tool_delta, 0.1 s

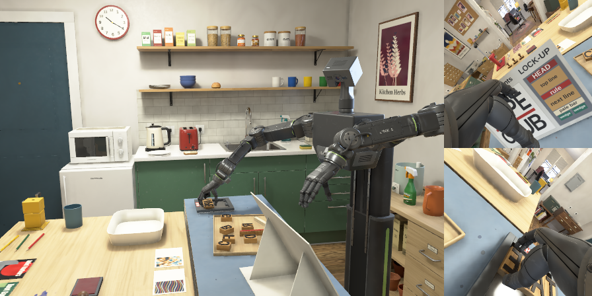R -73 573 1758, 1 100 0, -99 1 -13, 52, tips 12 7 105, 20 72 105, 5 72 105, -8 36 47, -18 35 43. L 274 339 1061, 0 100 0, 92 0 39, 81, tips 13 10 103, 18 -89 104, 3 -90 105, -11 -90 102, -24 -88 86. Base. Camera 610, 0 16 99, 100 1 0

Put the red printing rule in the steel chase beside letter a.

R500500479500500500507t500496500i500504500m500504500r500498505l500498503 L500500500500500500500 B500500500
